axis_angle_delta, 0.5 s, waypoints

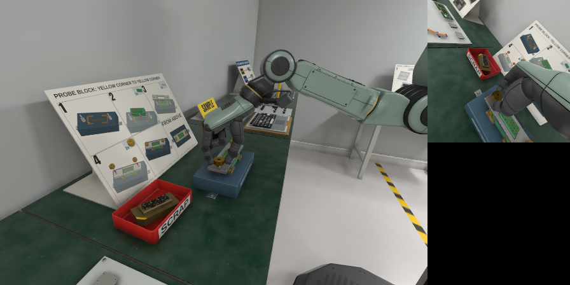R 493 304 91, 1 1 -100, 72 69 2, 13, tips 19 35 148, 21 81 151, 8 54 76, -13 51 67. Camera 206 703 353, 56 -72 -40, -78 -62 3

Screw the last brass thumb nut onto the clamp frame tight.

position: -0.9 -3.5 -0.3; rotation: -0.68 0.72 0.11 0.4; gripper: 2.1; thumb: 0.0 -0.8 0.0; index: 0.0 0.2 -0.2; middle: 0.0 0.0 0.2; ring: 0.0 -0.2 0.2
